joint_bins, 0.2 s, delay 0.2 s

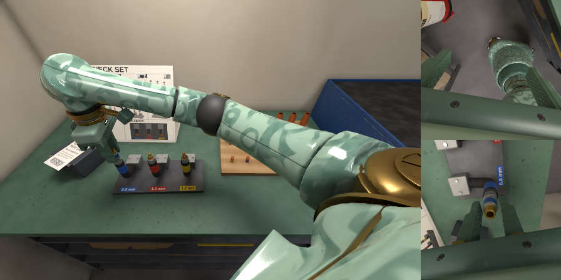R joints 86 9 -62 73 122 -140 -126, 563 -50 162, 0 0 -100, -84 55 0, 27. L joints 144 65 -109 123 158 -121 98, 383 290 298, 0 0 -100, 0 -100 0, 110. Torso joints 274. Base. Head -40 44. Camera 156 -52 513, 55 -46 -69, -64 -77 0

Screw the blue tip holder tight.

127 128 129 129 128 127 120 1 128 128 128 128 128 128 128 255 128 128 128 128 128 128
